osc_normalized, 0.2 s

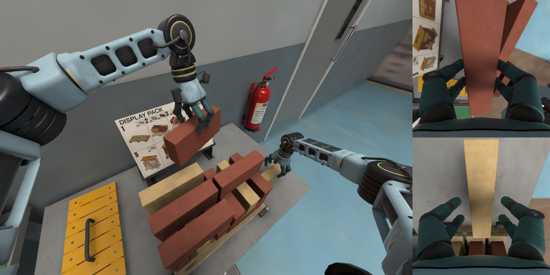R 522 -407 125, 0 0 -100, -87 -49 0, 67, tips 18 -42 131, 19 41 131, -19 41 131, -19 -41 131. L 469 2 506, -15 -15 -98, -65 -73 21, 44, tips 19 28 130, 19 -33 131, -19 -33 131, -19 27 130. Base. Camera 139 -7 779, 70 -5 -71, -7 -100 0

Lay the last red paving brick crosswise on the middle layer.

[0.000, 0.000, 0.000, 0.000, 0.000, 0.000, -0.19, 0.000, 0.000, 0.000, 0.000, 0.000, 0.000, 0.000, 0.000, 0.000, 0.000, 0.000, 0.000, 0.051, -0.250, -0.057, 0.001, -0.006, -0.181, 0.48, 0.000, 0.000, 0.000, 0.000, 0.000, 0.000, 0.000, 0.000, 0.000, 0.000, 0.000, 0.000, 0.000, 0.000, 0.000]
